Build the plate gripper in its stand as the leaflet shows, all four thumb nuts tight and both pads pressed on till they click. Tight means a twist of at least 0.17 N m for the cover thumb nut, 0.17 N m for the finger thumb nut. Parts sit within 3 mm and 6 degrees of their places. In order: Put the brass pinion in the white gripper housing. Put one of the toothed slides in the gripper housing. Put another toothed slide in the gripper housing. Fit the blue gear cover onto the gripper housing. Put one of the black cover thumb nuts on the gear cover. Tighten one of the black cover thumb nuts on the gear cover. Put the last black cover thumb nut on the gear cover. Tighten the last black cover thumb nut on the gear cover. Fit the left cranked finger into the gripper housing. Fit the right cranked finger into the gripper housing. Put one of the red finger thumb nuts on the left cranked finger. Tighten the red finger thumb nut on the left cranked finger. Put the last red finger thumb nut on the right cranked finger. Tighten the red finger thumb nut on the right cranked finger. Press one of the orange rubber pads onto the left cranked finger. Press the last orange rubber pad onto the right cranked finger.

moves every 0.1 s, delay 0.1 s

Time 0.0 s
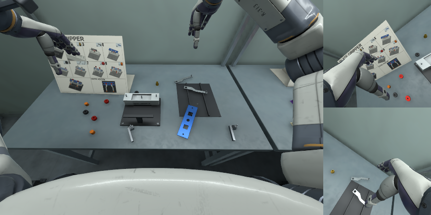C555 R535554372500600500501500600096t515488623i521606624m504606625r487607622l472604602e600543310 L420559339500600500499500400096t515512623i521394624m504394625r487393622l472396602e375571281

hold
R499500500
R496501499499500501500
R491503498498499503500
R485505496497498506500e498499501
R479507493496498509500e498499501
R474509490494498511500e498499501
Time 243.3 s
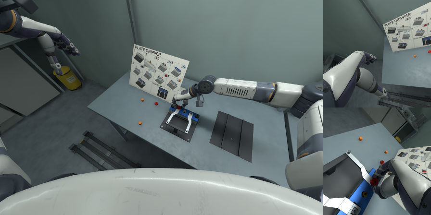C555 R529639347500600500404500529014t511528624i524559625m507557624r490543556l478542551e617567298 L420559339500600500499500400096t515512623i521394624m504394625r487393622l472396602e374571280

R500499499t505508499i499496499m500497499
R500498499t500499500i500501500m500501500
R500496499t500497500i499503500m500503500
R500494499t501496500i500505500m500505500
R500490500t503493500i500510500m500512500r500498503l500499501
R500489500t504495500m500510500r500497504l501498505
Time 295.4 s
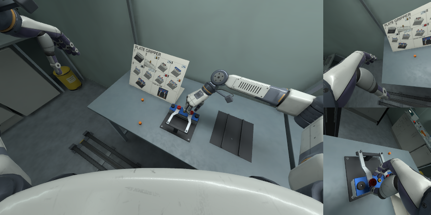C555 R547635337500600501410500456031t515524625i523570626m507570626r490540566l478539560e621573292 L420559339500600500499500400096t515512623i521394624m504394625r487393622l472396602e374570280

R500503500500443499500
R500506500500458499500
R500510500500479499500
R501509500
R501505499
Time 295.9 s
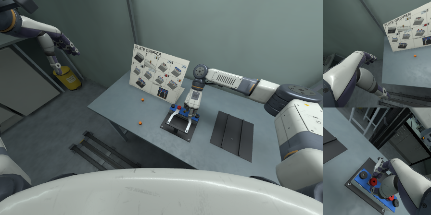C555 R547637336499600501468500405031t515524625i523570626m507570626r490540566l478539560e606574305 L420559339500600500499500400096t515512623i521394624m504394625r487393622l472396602e375570280

R501501499500500499500
R500500500
hold
Rt500506500i500493500m499494500
hold
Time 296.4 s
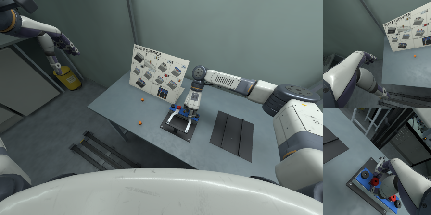C555 R547639336500600500468500405031t515524625i523570626m507570626r490540566l478539560e606575305 L420559339500600500499500400096t515512623i521394624m504394625r487393622l472396602e374570280

Ri500493500m500494500
Rt500500499i500493500m500494500
Ri500498500m500494500
Ri500499499m500494500
Rt500506499i499495498m500498498r500500499
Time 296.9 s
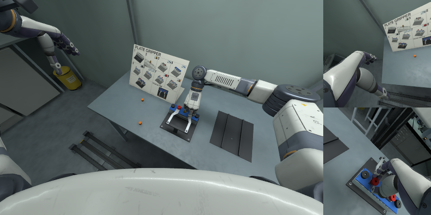C555 R547639336500600500468501405020t515527624i524562627m506561626r490540566l478539560e606575305 L420559339500600500499500400096t515512623i521394624m504394625r487393622l472396602e374570280

Rt501513497i499492497m500497497r500500497l501501498
R501501501500505500500t501514497i499491498m500496497
R501501500500518500500m500495498r500500497l501501497
R501501500500530500500r500500497e520499485
R501501499500536500500t502513497i498491497m499493497l500500498
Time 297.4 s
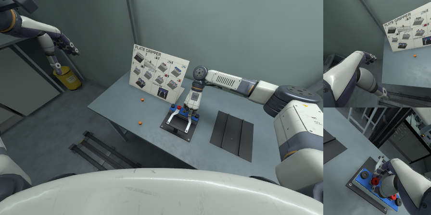C555 R547639336500600500459501409017t514529624i524560626m507561625r490540563l479540557e608575304 L420559339500600500499500400096t515512623i521394624m504394625r487393622l472396602e374570280

R502500500500535500500t504515496r500500497l500500498
R502501500500531501500t504517495i498490496m499492496l500500498
R501501500500526501500t505517495m500492497r500501497l500501498
R501500500500523500500i498490497r500501497l500501498
R501500500500523500500l500501498e515496485
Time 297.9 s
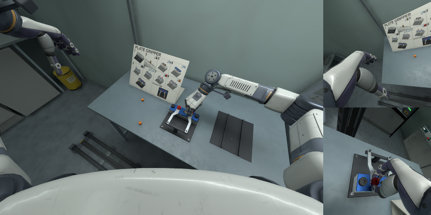C555 R547639336500600500415500447016t514529624i524560625m506561625r490541559l478541554e619576293 L420559339500600500499500400096t515512623i521394624m504394625r487393622l472396602e374571280

R502500500500522500500
R502500499501522500500r500501498l500501498
R501501499501522500500
R501501499500523500500
R502501500500523500500r500502499
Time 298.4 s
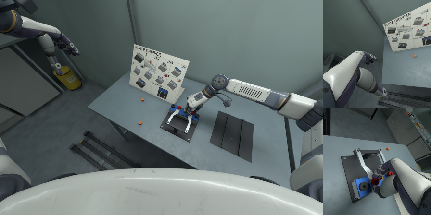C555 R547639336501600500402501480016t514529624i524560626m506561625r490542556l478542551e625574287 L420559339500600500499500400096t515512623i521394624m504394625r487393622l472396602e374571280

R502501499500523500500
R502501499500522500500e510493488
R502501499500522500500
R502501500500522500500
R502500499501523500500t506516496i497489496m499491496
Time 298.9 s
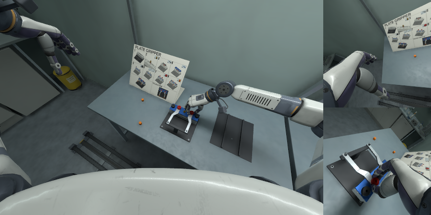C555 R547639336500600500402500519016t514530624i525560626m506562626r490543555l478542551e630572281 L420559339500600500499500400096t515512623i521394624m504394625r487393622l472396602e374570280

R502501499501523499500
R502501499500523499500
R502501500500522500500
R502501500500521500500
R502500500500516500500
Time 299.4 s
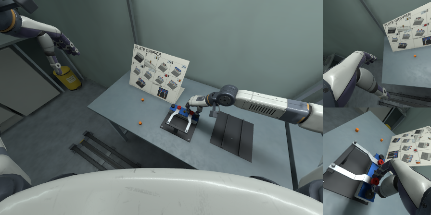C555 R547639336500600500416500555016t514530624i524561626m506562625r490543555l478542551e632571277 L420559339500600500499500400096t515512623i521394624m504394625r487393622l472396602e374570280

R501500500500496500500
hold
hold
hold
hold
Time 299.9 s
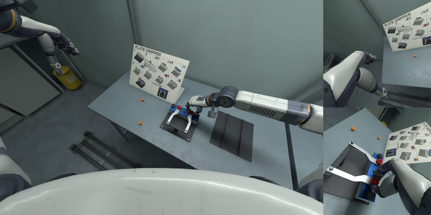C555 R547639336499600500418499558016t515529624i524561626m505561625r490543555l478542551e632571277 L420559339500600500499500400096t515512623i521394624m504394625r487393622l472396602e374570280

R501499499t504512497i499492498m500494498
R501497499500498500500t501503499i500498499m500498499
R501493499500486499500t500499500i500501500m500501500
R501490499500472499500t500496500i499503500m500503500
R500491500500462499500t500494500i499505499m500505499
R499498500500457500500i499509499m500508499r500499502l500499501
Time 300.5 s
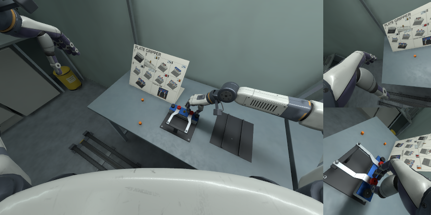C555 R547636336501600500404501529024t515526624i523565626m505565626r490543555l478542551e631570280 L420559339500600500499500400096t515512623i521394624m504394625r487393622l472396602e374570281

R498505500500465501500i500507499m501505500r500498506l501498505
R499510501500482501500i500503500r500496506l500498504
R500509500r500498506l501498506
Ri500499500r500500504
Rr500501503l501500504
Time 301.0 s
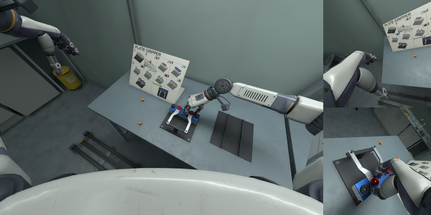C555 R547639336500600500400500498032t515523624i523571626m506570626r490540563l478539557e627573284 L420559339500600500499500400096t515512623i521394624m504394625r487393622l472396602e374570280

R500500500r500500502l500500502
Rr500500502
hold
Ri500499500m500498500
Rt500504500i500495500m500494500
hold
